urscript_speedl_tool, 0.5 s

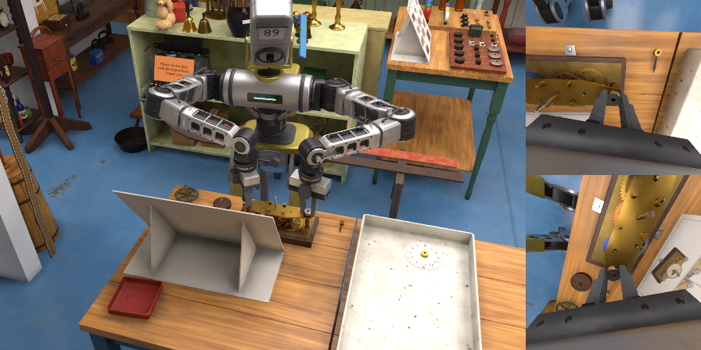R -53 957 1172, 0 100 0, 33 0 -94, 22. L 129 956 1119, 0 100 0, 89 0 -46, 22. Base. Camera 1049, 0 59 80, 100 0 0

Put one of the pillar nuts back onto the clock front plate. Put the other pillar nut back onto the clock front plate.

speedl(in_tool([0.001, 0.001, 0.000, 0.00, -0.01, 2.12]), a=5) # right
rq_move(255) # right
speedl(in_tool([0.000, 0.000, 0.000, 0.00, 0.00, 2.11]), a=5) # left
rq_move(255) # left
set_base([0.000, 0.000, 0.000])
